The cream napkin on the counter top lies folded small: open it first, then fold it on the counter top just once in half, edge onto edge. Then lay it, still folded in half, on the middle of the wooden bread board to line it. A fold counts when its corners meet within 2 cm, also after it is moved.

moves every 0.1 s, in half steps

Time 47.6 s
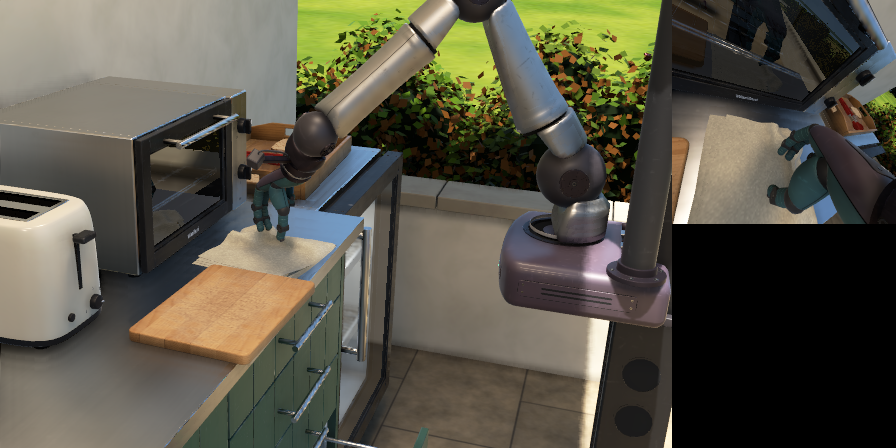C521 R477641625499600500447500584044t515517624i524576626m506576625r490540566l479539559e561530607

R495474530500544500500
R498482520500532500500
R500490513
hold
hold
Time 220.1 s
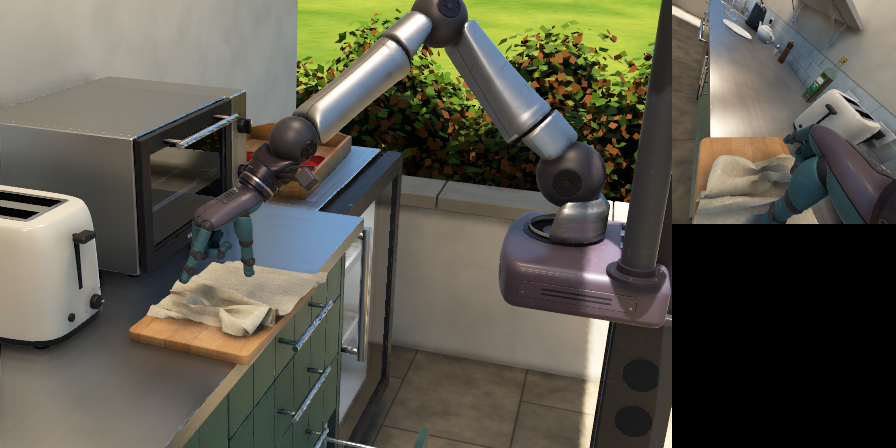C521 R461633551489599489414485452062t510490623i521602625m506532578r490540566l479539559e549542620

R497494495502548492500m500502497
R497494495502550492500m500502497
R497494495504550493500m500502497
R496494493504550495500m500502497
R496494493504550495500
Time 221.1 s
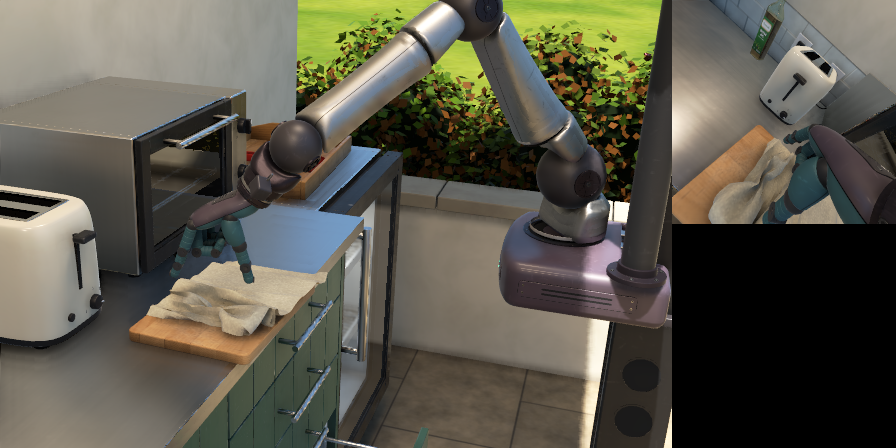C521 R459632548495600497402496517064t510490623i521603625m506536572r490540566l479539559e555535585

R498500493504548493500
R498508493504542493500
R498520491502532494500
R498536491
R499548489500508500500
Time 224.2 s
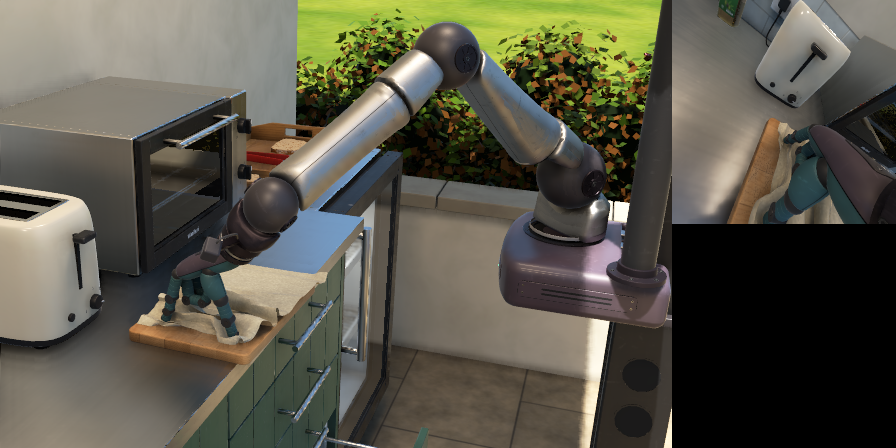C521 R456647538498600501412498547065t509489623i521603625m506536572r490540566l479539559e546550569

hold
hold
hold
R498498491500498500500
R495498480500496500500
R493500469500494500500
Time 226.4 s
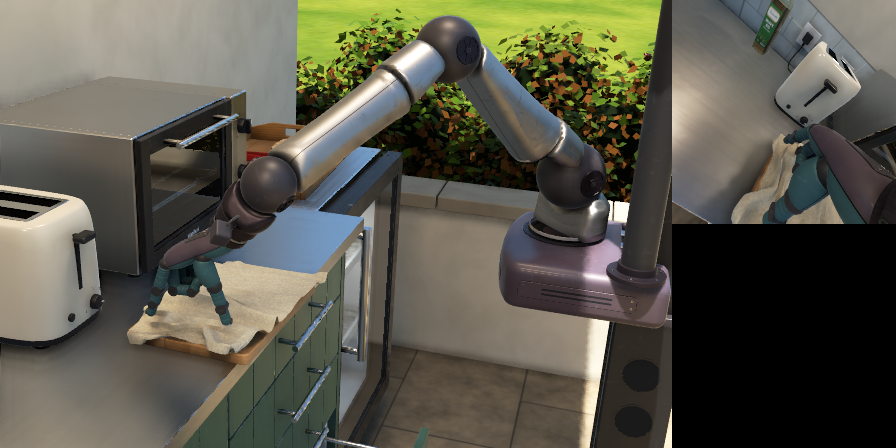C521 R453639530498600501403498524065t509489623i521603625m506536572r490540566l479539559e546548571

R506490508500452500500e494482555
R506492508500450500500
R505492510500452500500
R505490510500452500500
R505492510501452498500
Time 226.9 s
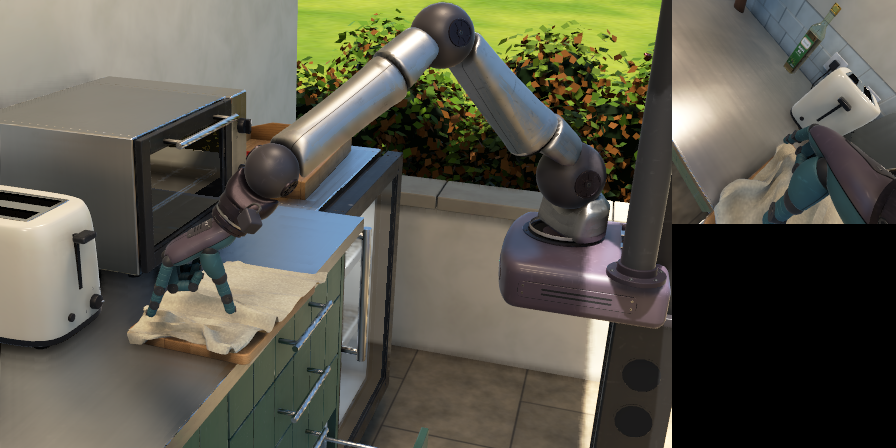C521 R454638531498600501400498493065t509489623i521603625m506536572r490540566l479539559e545545582

R505490510499450498500
R505492510499450498500
R503490509498452499500
R506490508500452500500
R504490507500452500500
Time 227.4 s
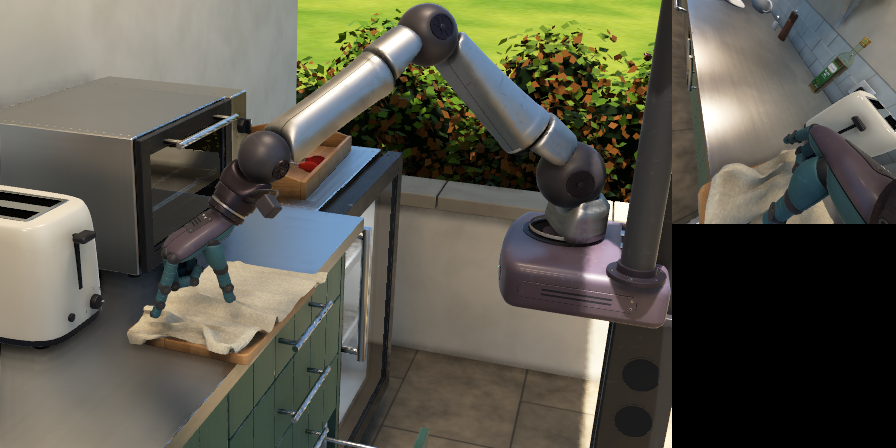C521 R455637532499600500408499460065t509489623i521603625m506536572r490540566l479539559e541547597

R506490508500450500500
R505492510498450499500
R505490510498450499500
R505490510500452500500
R503490509500452500500
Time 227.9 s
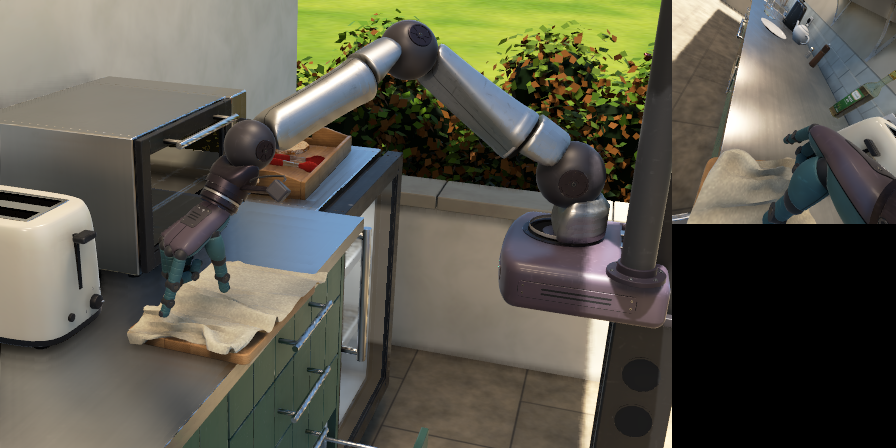C521 R455635534499600500427500431065t509489623i521603625m506536572r490540566l479539559e536555612

R505492510500452500500
R505492510498450499500
R505492510499452498500
R504492507500466500500
R503494505500482500500
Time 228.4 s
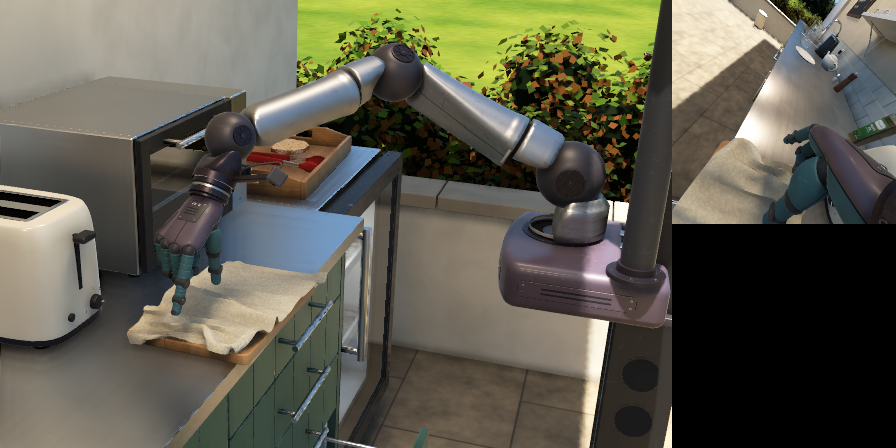C521 R456634535500600500453500412065t509489623i521603625m506536572r490540566l479539559e531566620

hold
R504498501
hold
hold
Rt506499500i503502499m499518537
Rt506498500i503503499m501570553
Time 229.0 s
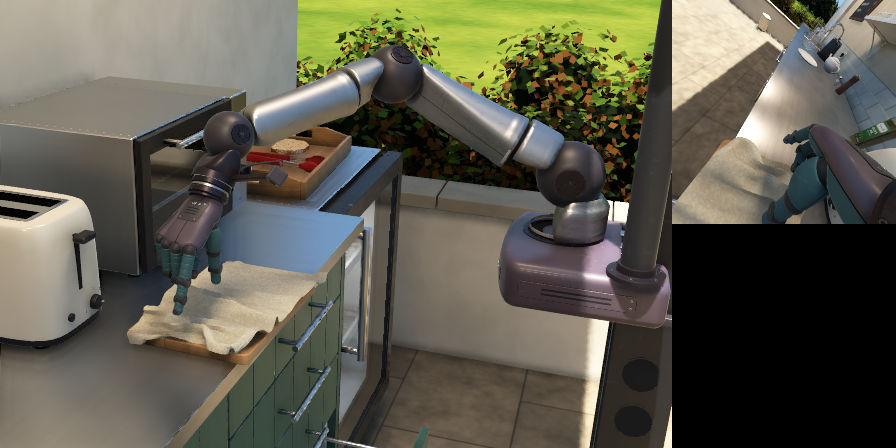C521 R456634536500600500455500410066t512489623i522602626m505540593r490540566l479539559e530567620

hold
hold
Rm501518499
hold
hold
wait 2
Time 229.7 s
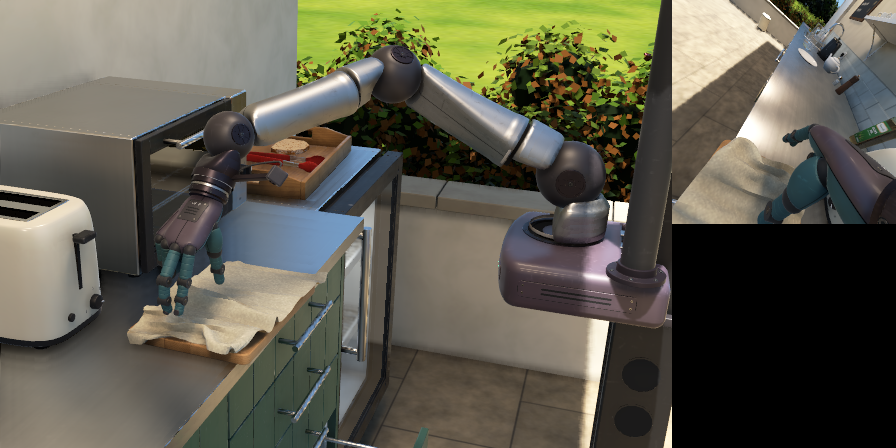C521 R456634536500600500455500410096t515487623i524603625m506606625r490540566l479539559e530567620

R520502487488498505500t500512501i500489500m500487500e500512523
R537506473476496512500
R552510463466496515500t500514501i500489500m500488500
R555510462464496516500t500502500i500502499m500499500
R550514465471496514500t500511501i500497501m500494500r500500499
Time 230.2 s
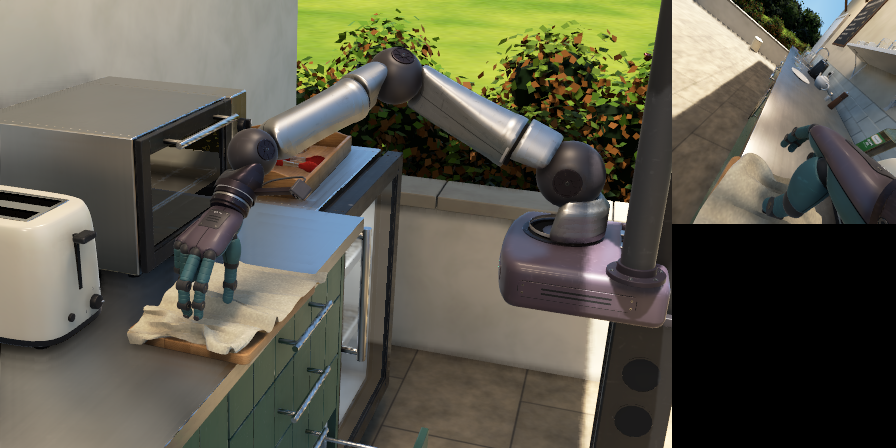C521 R462635530493599485458484411076t515501624i524592625m506593625r490540566l479539559e532569628

R540518472478498510500t500504500i500496500m500495500r500500501
R531522480t500511500i500494500r500500499
R522526488t501521498i499489500m500490499r500500497l500500497
R514520494t500502500i500499500m500498500r500500499l500499500
Rt499493500i500502500m500502500r500500501
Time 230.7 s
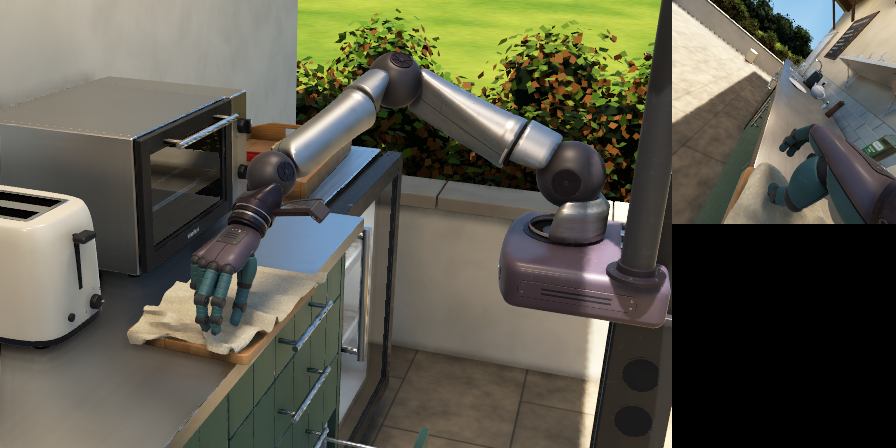C521 R467640525489596476459474413049t516519624i523583626m506583625r490540564l479539558e532572631

Rl500500502
R504498501
hold
hold
R502504499502498499500
R501512498504500499500
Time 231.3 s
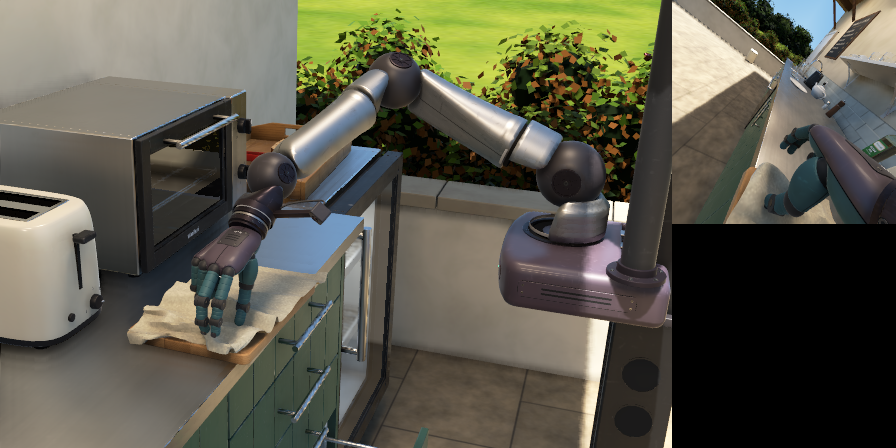C521 R468641525490597476460474412067t514506625i524588626m506588625r490540566l478539560e532572631

R499520496507500498500
R499522496507500498500
R501518496
R502514501502500499500
R505508512
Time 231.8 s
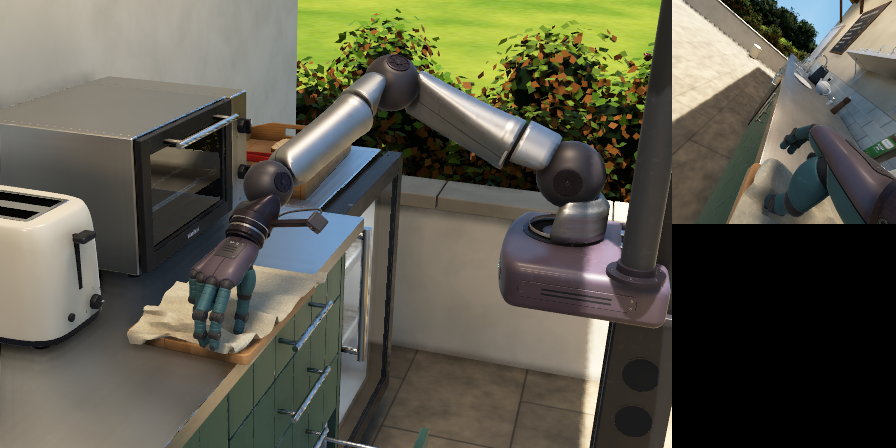C521 R467645524491598480459478411067t514506625i524588626m506588625r490540566l478539560e530572628

R508504521
R512502531
R513500535t501498500
R512500537t501497500
R515500536
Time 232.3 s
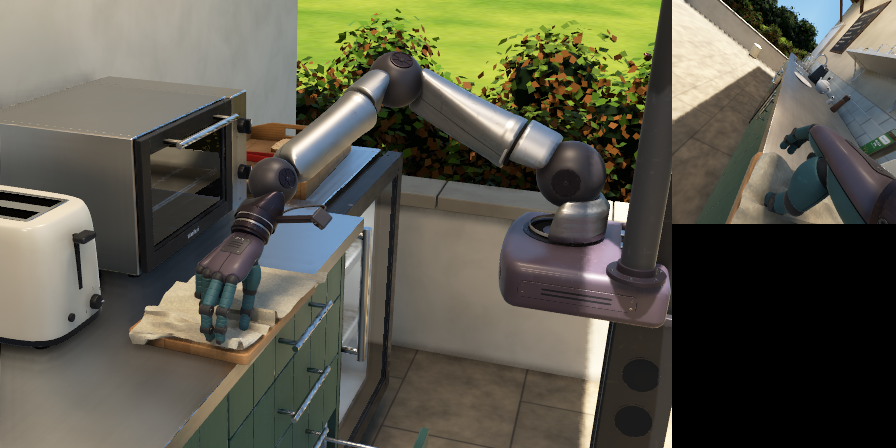C521 R469645529491598480459478411066t515508625i524588626m506588625r490540566l478539560e532572632

R513500535t500496500
R513500533
R509502526
Rt500496499
hold
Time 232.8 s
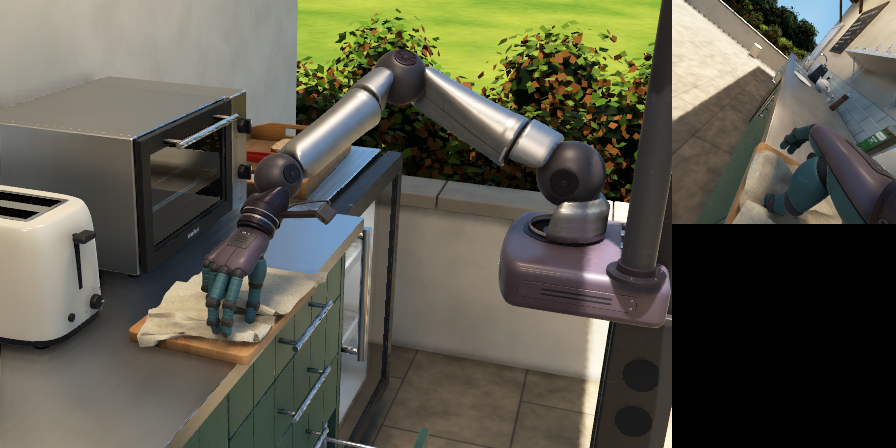C521 R470645535491598480459478411067t515506624i524588626m506588625r490540566l478539560e535571637

hold
hold
R504492501t500505501i500495500m500494501
R502484499500500500500t500513501i500489500m500488501
R502480494502498499500i500489500m500488500
R500478487507496498500t500510500i500489500m500488500
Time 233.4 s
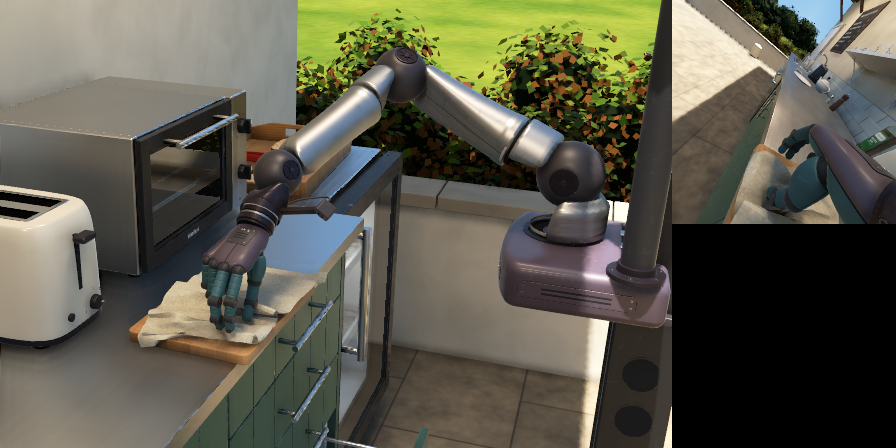C521 R470643534492598481460479411046t515516625i524578626m506577626r490540566l478539560e535570636

R499484481514492494500t500509500i500490500m500494500
R499488477521490492500t500508500i500494500m500495500
R497492474528486490500t500503500i500495500m500496500
R497496474528486490500t500502499m500497499e477496431
R500502479521490492500t500508498i500494499m500494498r500500498l501500499e480504446
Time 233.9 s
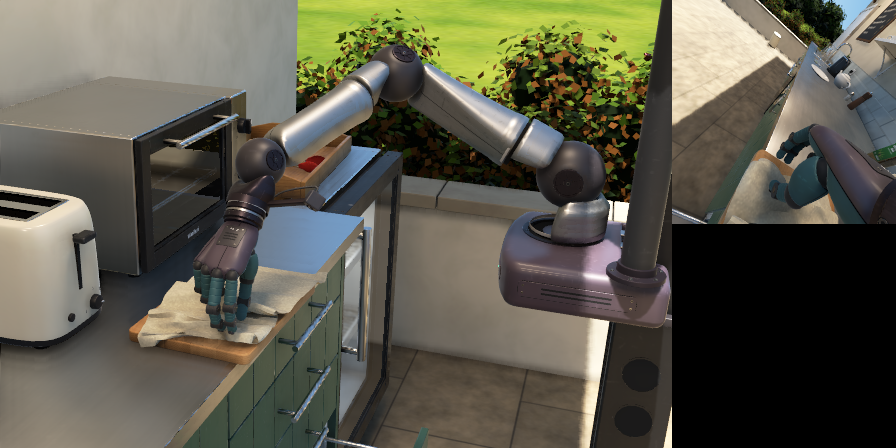C521 R470641530499600496466496406030t515524624i524569626m506569625r490540566l478539560e532568626

R501510488514494496500t500502500i500500499m500499500r500500501l501500500
R503510497i500501500r500500501
Rm500502501r500500501
hold
Rt500499500
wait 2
R502510499
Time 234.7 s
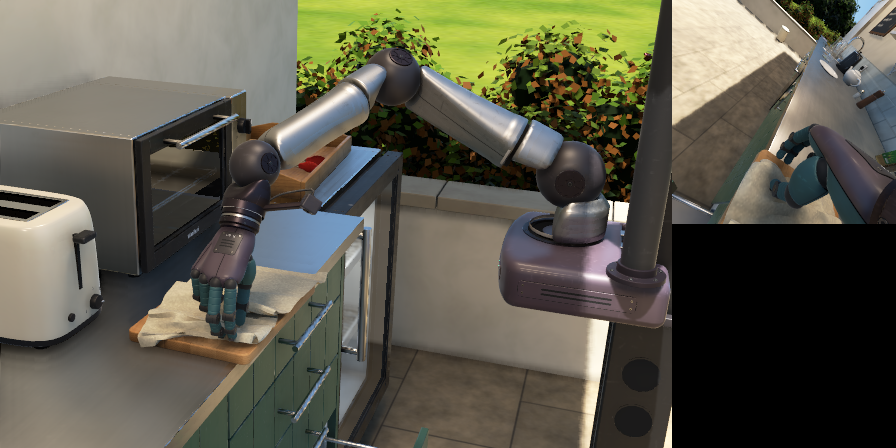C521 R470643529500600500468500405029t515525625i524569626m506569625r490540566l479539560e530568622

R501520496502500501500
R501524496
R501518498
R502510501
hold
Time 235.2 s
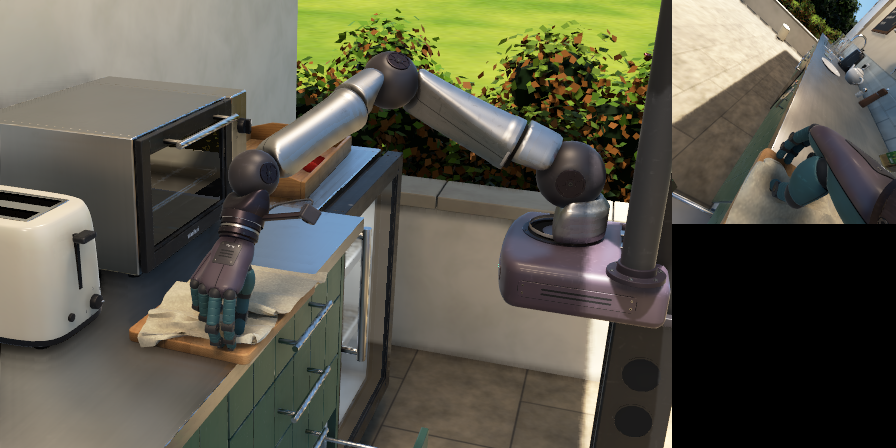C521 R469647528500600501468501405029t515525625i524569626m506569625r490540566l479539560e529570620

hold
hold
Rt500505500i500495500m500495500
R502500499
Rt500505500i500494500m500495500
R501500498t500502500i500499500m500499500
